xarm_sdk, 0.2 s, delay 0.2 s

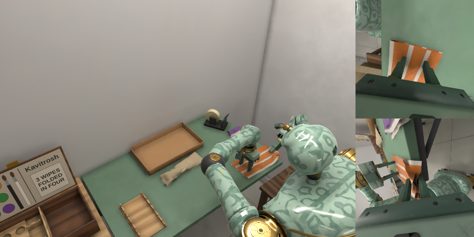R 477 -307 5, 0 87 -49, 2 -49 -87, 20. L 485 -120 14, 0 -1 -100, 100 1 -1, 44. Base. Camera -110 647 1087, 65 -42 -64, -57 -82 -4
right.set_servo_cartesian([477.1, -306.7, 5.3, -119.3, -1.0, 0.5])
right.set_gripper_position(153)
left.set_servo_cartesian([484.8, -120.2, 14.3, -179.7, 0.4, 90.7])
left.set_gripper_position(339)
base.move(0.0, 0.0, 0.0)

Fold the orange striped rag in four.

right.set_servo_cartesian([477.2, -312.3, 10.4, -119.2, -1.0, 0.6])
right.set_gripper_position(125)
left.set_servo_cartesian([484.7, -120.2, 13.7, -179.7, 0.5, 90.7])
left.set_gripper_position(416)
base.move(-0.1, -0.1, 0.0)
